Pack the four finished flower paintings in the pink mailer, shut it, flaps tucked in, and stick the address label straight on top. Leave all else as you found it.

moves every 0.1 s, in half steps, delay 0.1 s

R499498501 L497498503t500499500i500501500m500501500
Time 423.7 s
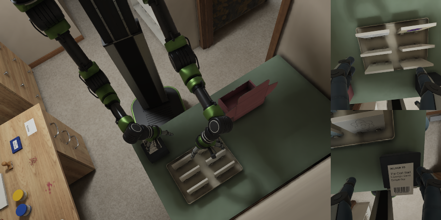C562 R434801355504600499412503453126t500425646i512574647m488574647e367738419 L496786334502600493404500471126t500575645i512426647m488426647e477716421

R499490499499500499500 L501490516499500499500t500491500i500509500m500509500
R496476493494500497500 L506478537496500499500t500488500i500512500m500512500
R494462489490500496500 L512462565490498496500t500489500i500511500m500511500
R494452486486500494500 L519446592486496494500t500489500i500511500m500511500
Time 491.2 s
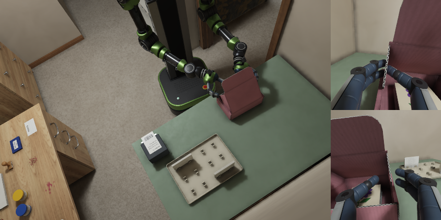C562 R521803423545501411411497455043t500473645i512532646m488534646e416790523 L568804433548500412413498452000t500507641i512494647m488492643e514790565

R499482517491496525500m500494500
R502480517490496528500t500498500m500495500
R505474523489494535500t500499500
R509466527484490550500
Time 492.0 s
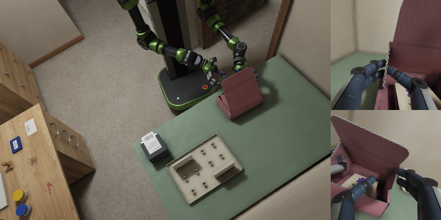C562 R524792433551511415434442453044t500469645i512531647m488530646e417790523 L568804433549500413413498451000t500507641i512494647m488492643e514790565

R513452526474490581500
R519450523475490578500
R526442522474488581500
R532442514475488578500
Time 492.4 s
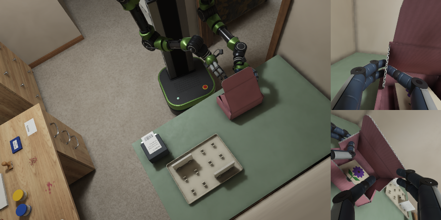C562 R527784437549522416475410463044t500469645i512531647m488530646e428788517 L568804433549500413413498451000t500507641i512494647m488492643e514790565

R533458500479490566500
R530484483487492545500
R525508471494496522500
R521520464
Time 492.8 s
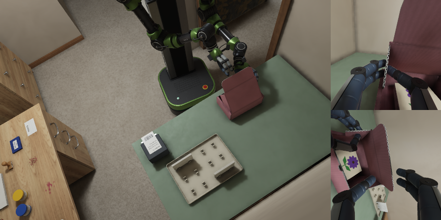C562 R533778436545529415512404474044t500469645i512531647m488530646e441783512 L568804434549500413413498451000t500507641i512494647m488492643e514790565

R518526464
R514522471500500500500
hold
hold
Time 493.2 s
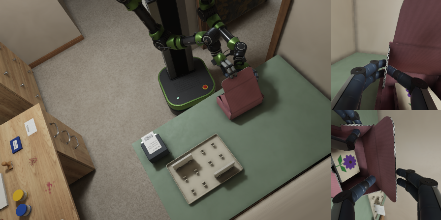C562 R536782430544529415514404474044t500469645i512531647m488530646e443782510 L568804433549500413413498451000t500507641i512494647m488492643e514790565

hold
hold
R493504501t500505500i500494500m500495500 Lt500490495i500513494m500506497
R489508502500502500500 Lt500501500i500501500m500501500
R489504502m500495500 Lt500501500i500499500m500498500
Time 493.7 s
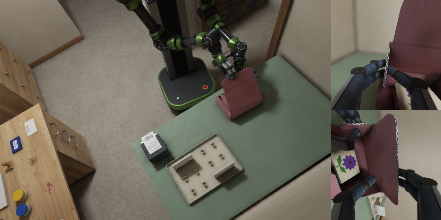C562 R536783430544529415514404474038t500472645i512527647m488527646e443782510 L568804434549500413413498451000t500508641i512494647m488492643e514790565

R493494501t500505500i500494500m500495500 L496500504t500502500i500497500m500497500
R497488500t500505500i500499500m500500501 L489500524t500503500i500496499m500496500
R499486499m500501500 L480498549t500510501i500488499m500491501
R499486499t500505500 L470496577t500521503i500477500m500481503
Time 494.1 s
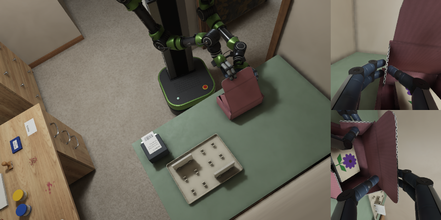C562 R535782429544529415514404474030t500478645i512525647m488525647e443782510 L566805437548500412412498452007t500513642i512489646m488488643e512790568

R497488500t500505500 L473492591503500500500t500528503i500473500m500473503
L505484588515502508500t500532503i500470500m500468503
Rt500505500 L544474574531504512500t500531501i500471499m500468501
Rt500505500 L575468548545504519500t500527501i500472500m500471500
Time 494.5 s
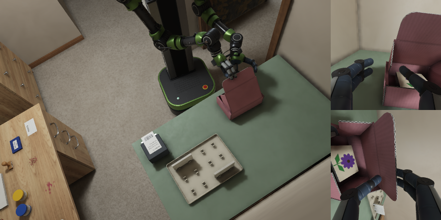C562 R535781429544529415514404474026t500483645i512525647m488526647e444782510 L566802452547509412412499453075t500547646i512457647m488455647e504789578

L591470525556504525500m500482499
Rt500505500 L602470490568504529500
Rt500505500 L610470460577504532500t500502499
L601474436577504532500
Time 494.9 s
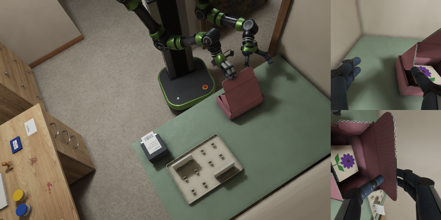C562 R535781429544529415514404474021t500489645i512526647m488526647e444782510 L583798452538548421410501457110t500564646i512438647m488437647e517790562

Rt500505500 L584482420572504531500
Rt500505500 L560494400568504529500
Rt500505497i500493498m500495498 L541502383567504528500
Rt500514492i500485495m500486496 L517510378561504525500
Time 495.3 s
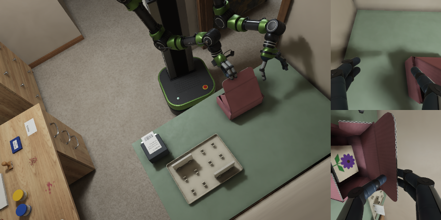C562 R536781429544529415514404474014t500494645i512525647m488526646e444782510 L596799435524583450408502460109t500563645i512438647m488437647e544779531

Rt500522485i500477492m500478493 L495516380553504522500
R497498503t500521485i500478491m500479492 L470522389542504519500
Rt500517488i500480492m500482493 L444524405528502512500
Rt500516490 L418526421515502508500
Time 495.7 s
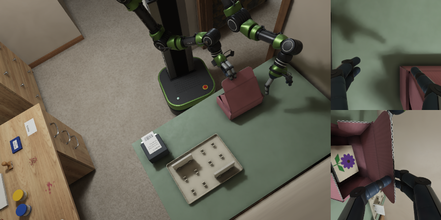C562 R536781429544530415514404474000t500503639i512517644m488517644e443782510 L593803415512596476407502463109t500564645i512438647m488437647e554759507

L392528431
Rm500483494 L378532436500500500500
Rt500517489 L376536446
L387538461
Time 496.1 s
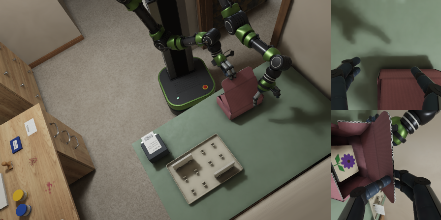C562 R535781429544530415514404474000t500502640i512516645m488516644e444782510 L573809403511597478407502463109t500564645i512438647m488437647e545757500

L413538486
L440532503
L468518510
hold
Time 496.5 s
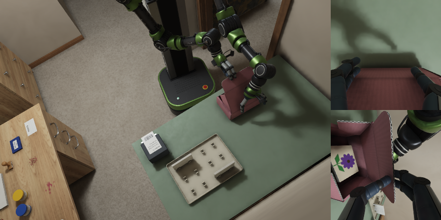C562 R535781429544530415514404474000t500502640i512516645m488516645e444782510 L561815402511597478407502463109t500564645i512438647m488437647e539761501

hold
Ri500481492m500482493
hold
R499500501496500498500
R499504499483500491500
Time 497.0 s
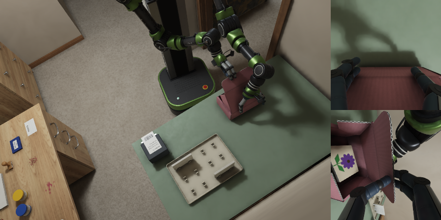C562 R536781429544529415514404474000t500502640i512516645m488516645e444782510 L561815402511597478407502463109t500564645i512438647m488437647e539762501

R499510499469500485500
R499516499463500480500
R499518499458498479500 Lt500501500
R499518499458500479500
